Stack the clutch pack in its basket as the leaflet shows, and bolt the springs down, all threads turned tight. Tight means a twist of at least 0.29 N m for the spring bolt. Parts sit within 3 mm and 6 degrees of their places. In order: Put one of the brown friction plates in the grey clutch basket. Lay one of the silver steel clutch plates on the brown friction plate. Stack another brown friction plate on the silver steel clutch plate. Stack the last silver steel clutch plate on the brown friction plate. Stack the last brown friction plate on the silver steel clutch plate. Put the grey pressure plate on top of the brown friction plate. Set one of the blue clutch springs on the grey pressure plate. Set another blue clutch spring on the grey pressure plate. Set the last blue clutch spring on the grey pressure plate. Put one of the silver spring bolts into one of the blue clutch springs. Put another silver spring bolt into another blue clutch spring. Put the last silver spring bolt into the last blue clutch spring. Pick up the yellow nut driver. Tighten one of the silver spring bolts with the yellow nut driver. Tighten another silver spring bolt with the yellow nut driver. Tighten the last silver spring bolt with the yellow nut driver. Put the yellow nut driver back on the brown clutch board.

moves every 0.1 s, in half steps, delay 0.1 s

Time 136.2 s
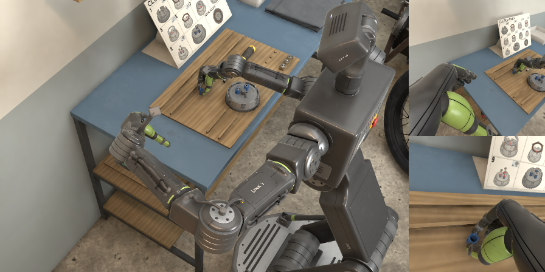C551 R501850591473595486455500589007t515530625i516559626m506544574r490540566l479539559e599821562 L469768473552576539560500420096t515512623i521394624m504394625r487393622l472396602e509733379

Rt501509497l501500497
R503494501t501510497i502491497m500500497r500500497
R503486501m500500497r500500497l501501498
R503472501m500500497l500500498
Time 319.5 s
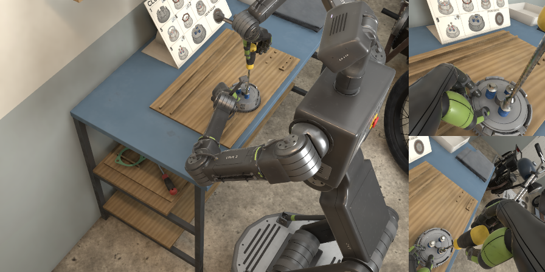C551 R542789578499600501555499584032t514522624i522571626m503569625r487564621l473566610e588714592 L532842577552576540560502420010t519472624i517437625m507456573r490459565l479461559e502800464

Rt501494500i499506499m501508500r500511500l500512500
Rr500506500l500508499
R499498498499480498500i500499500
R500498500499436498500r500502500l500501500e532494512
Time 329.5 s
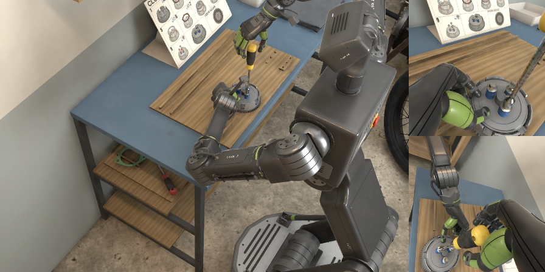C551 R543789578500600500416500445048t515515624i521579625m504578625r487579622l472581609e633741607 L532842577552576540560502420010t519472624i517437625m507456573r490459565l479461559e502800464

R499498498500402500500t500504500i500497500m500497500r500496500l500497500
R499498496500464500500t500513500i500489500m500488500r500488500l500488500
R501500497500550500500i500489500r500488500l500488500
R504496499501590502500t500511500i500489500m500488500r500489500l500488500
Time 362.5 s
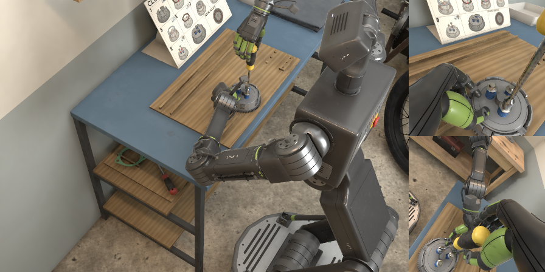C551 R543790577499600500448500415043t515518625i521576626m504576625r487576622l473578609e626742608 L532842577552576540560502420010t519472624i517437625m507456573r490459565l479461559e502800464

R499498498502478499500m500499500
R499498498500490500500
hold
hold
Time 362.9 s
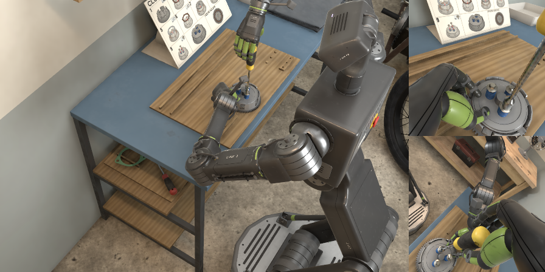C551 R543790577499600500459500409040t515519625i521574626m504574625r487575622l473577609e623742609 L532842577552576540560502420010t519472624i517437625m507456573r490459565l479461559e502800464

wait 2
Rt500506500i500494500m500495500r500495500l500496500
hold
Ri500493500m500495500r500495500l500496500
Rt500505500i500493500m500495500r500495500l500495500
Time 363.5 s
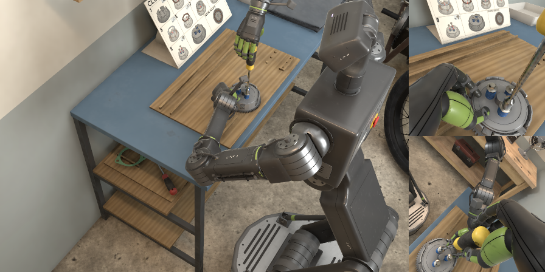C551 R543790577499600500459500409030t515524625i521569626m504570625r487571622l473573609e623742609 L532842577552576540560502420010t519472624i517437625m507456573r490459565l479461559e502800464

Rt500505500i500493500m500495500r500495500
Rt500500499i500499500m500495500r500495500l500495500
Rt500500499i500500499m500495500r500495500l500495500
Rm500494500r500495500l500495500
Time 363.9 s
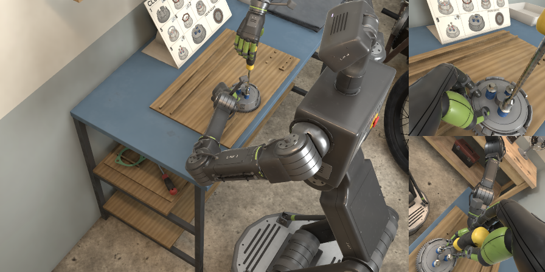C551 R543790577499600500459500409027t515524625i521566626m504565626r487565622l472568609e623742609 L532842577552576540560502420010t519472624i517437625m507456573r490459565l479461559e502800464

Rt501510498i499492498m500499499r500494500l500493500
Rt502523494i499486497m500497498
hold
Rt502524493i500485496m500494498
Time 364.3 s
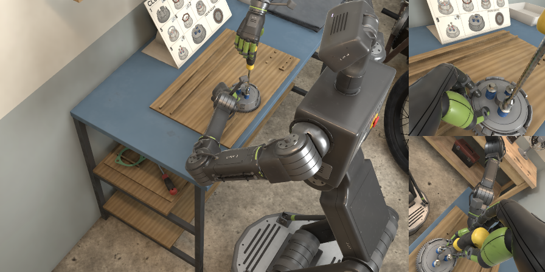C551 R543790577499600500459500409024t515526624i521565626m504564625r487558622l472560609e623742609 L532842577552576540560502420010t519472624i517437625m507456573r490459565l479461559e502800464

Rt502525492i499483494m500493497
Rt502526492i499482494m500492497r500499500l500499500
hold
Rt504527491
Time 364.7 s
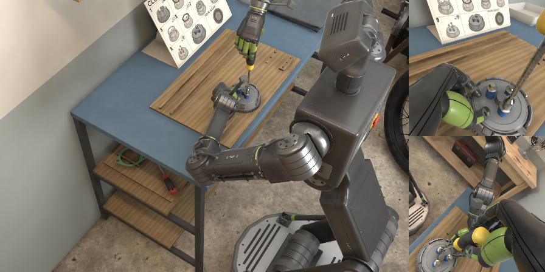C551 R543790577499600500459500409023t514526624i521565626m504564625r487557622l472559609e623742609 L532842577552576540560502420010t519472624i517437625m507456573r490459565l479461559e502800464

Rt504528491i499482494
R501500497500510500500t504529490i499481494m501492497
R501500497500546500500
R499500498500574500500t504529489i499480493m501491496e555494494
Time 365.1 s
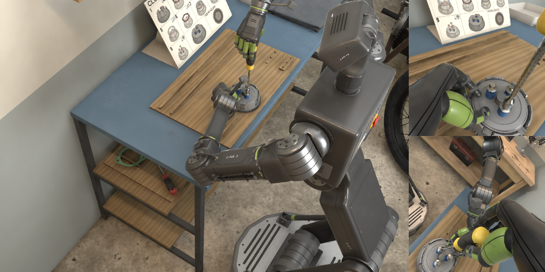C551 R543790577500600500446500416023t513527624i521565626m504564626r487557622l472559609e627743608 L532842577552576540560501420010t519472624i517437625m507456573r490459565l479461559e502800464

R501498497500554500500t506532487i499479492m500490495
Rt510534487m500488495
R497498499t512533487m500487495
hold
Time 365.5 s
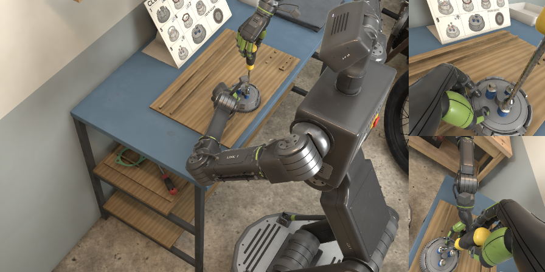C551 R543790577500600500428500430022t509527624i523563626m504566625r487557622l472559609e632742608 L532842577552576540560502420010t519472624i517437625m507456573r490459565l479461559e502800464

R499498498500508500500
R501498497500534500500t513533487
R499498498501554502500
R499498498501540502500
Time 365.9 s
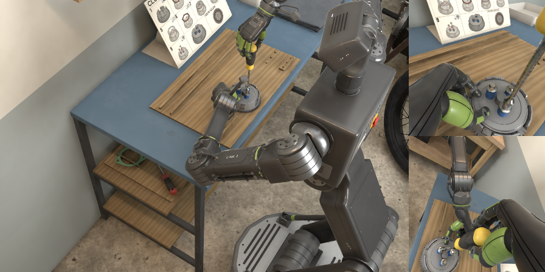C551 R543790577500600500415500447022t509527624i523563626m504566626r487557622l472559609e635742607 L532842577552576540560502420010t519472624i517437625m507456573r490459565l479461559e502800464

Rt515533487
hold
hold
Rt515534486i497480492
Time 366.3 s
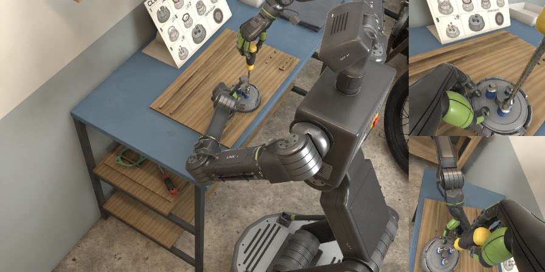C551 R543790577499600500412500452022t511527624i523563626m504565626r487557622l472559609e636742607 L532842577552576540560502420010t519472624i517437625m507456573r490459565l479461559e502800464

hold
hold
Rt515534486
hold
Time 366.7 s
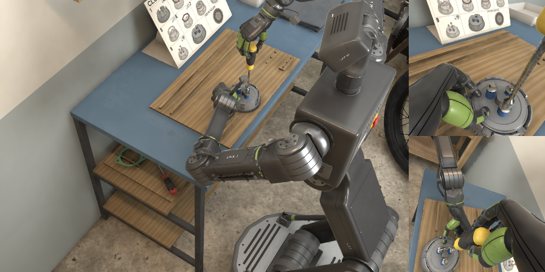C551 R543790577499600500412500452022t512527624i522563626m504565626r487557622l472559609e636742607 L532842577552576540560502420010t519472624i517437625m507456573r490459565l479461559e502800464

hold
hold
hold
R499498498500532500500
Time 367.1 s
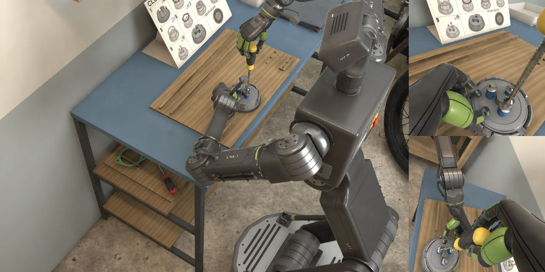C551 R543790577499600500412500452022t515527624i521563626m504565625r487557622l472559609e636742607 L532842577552576540560502420010t519472624i517437625m507456573r490459565l479461559e502800464

R499498498500558500500
R501498497501544502500
R499498498500518500500
R499498498500506500500
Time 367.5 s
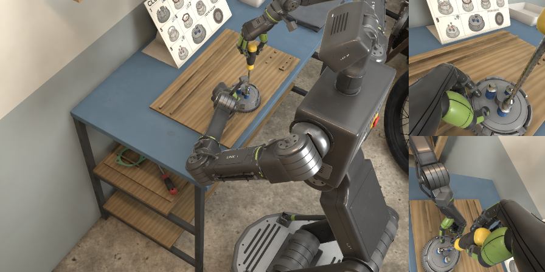C551 R543790577499600501403499478021t514527624i521563625m504566626r487557622l472559609e638742607 L532842577552576540560502420010t519471624i517437625m507456573r490459565l479461559e502800464

hold
hold
R500498500500512500500
R500498500500520500500
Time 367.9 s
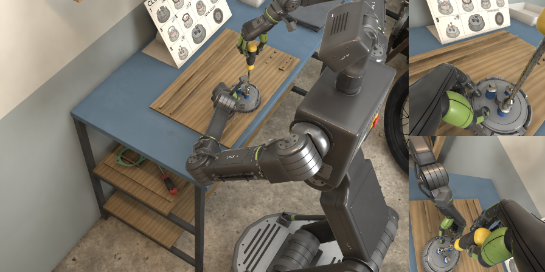C551 R543790577499600501402499479021t513527624i521562625m504566626r487557622l472559609e638742606 L532842577552576540560502420010t519471624i517437625m507456573r490459565l479461559e502800464

R500498500500516500500t515533486
hold
hold
hold
R501498497501470497500
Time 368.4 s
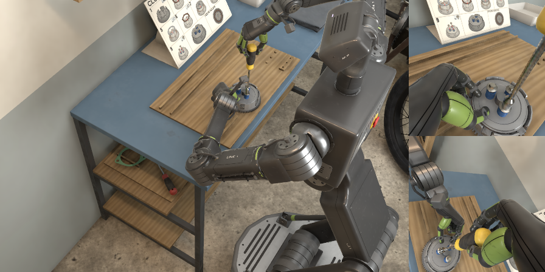C551 R543790577499600500401499486021t512528624i521562625m504566626r487557622l472559609e638742606 L532842577552576540560502420010t519471624i517437625m507456573r490459565l479461559e502800464

R501500497501436497500e488496502
R499498498500440500500
R499498498500470500500
R499498498500492500500t507533487i499479492m500490496
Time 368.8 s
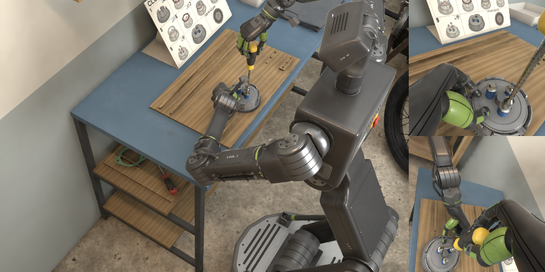C551 R543790577500600500412500452021t521528624i521563626m504563625r487557622l472559609e636741607 L532842577552576540560502420010t519472624i517437625m507456573r490459565l479461559e502800464

Rt505532487
hold
Rt503532487i498478491
hold
Rt502517495i500489496m501495498
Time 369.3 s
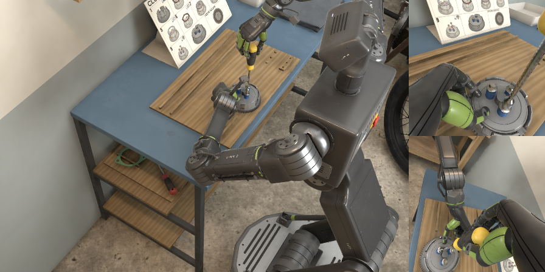C551 R543790577500600500413500451020t520528624i520564626m503563625r487557622l472559609e636741607 L532842577552576540560502420010t519472624i517437625m507456573r490459565l479461559e502800464

Rt501500500i502500500m501500500
Rt502498500i502502500m500502500r500502500l500502500
Rt501496500i501504500m500504500r500505500l500505500
Rt499493500i500509500m500509500r500511500l500514500
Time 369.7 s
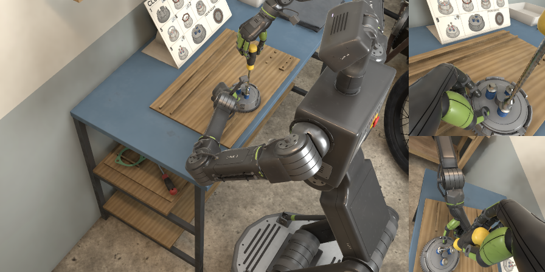C551 R543790577500600500413500451025t521525624i522566626m503565625r487558622l472560609e636741607 L532842577552576540560502420010t519472624i517437625m507456573r490459565l479461559e502800464

Rt496494500i500507500
Rt495498500i499504500m500504500r500510500l500509500
Ri499500500l500504500
R499498498500490500500t498501500r500504500
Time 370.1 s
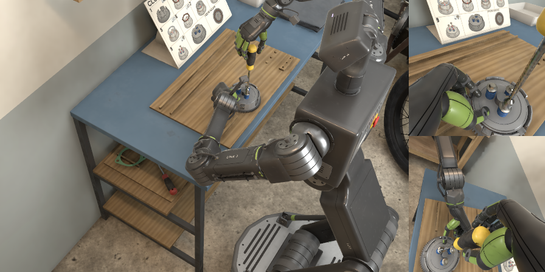C551 R543790577500600500413500452037t517520624i521573626m504573625r487571622l472574610e636741607 L532842577552576540560502420010t519472624i517437625m507456573r490459565l479461559e502800464

R499498498500470500500t499501500
R499498498500468500500t499506500i500494500m500495500r500495500l500496500
R499498498500484500500
Ri500493500m500495500r500495500l500495500
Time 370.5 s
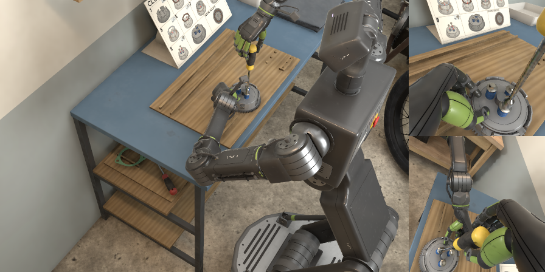C551 R542790577499600500422500437029t515525624i521568626m504569625r487569622l472572610e633742607 L532842577552576540560502420010t519472624i517437625m507456573r490459565l479461559e502800464

Rt500501500m500495500r500495500l500495500
Rt500499500i500499499m500495500r500495500l500495500
Rm500494500r500495500l500494500
Rm500494500r500495500l500494500
